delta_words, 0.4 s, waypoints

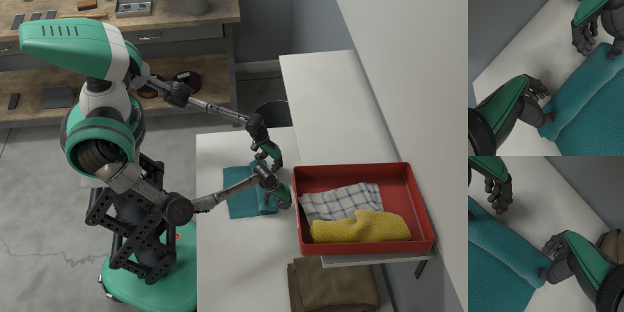R 71 1423 1042, -29 96 1, 93 28 26, 38, tips 15 20 124, 21 73 125, 4 73 125, -13 74 122, -28 76 109. L 51 1420 1206, -28 96 -6, -95 -27 16, 39, tips 15 -20 124, 21 -73 126, 4 -74 125, -13 -74 121, -28 -76 109. Base. Camera 2241, -4 74 67, 100 6 0

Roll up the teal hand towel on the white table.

R right 1 down 15 near 1 tipaway 0t500500500i500500500r500500500l500500500 L left 2 down 16 tipleft 1t500500500m500501500l500500500 B500500500
